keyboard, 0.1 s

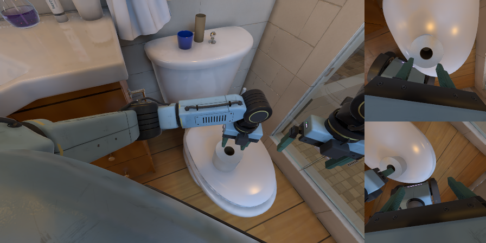R 330 387 183, 0 100 0, 91 0 -41, 110. L 189 508 281, -1 100 0, 98 1 -18, 58. Camera 671, 0 79 61, 100 0 0

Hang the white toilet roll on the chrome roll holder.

L> d13 f1 w2 q1
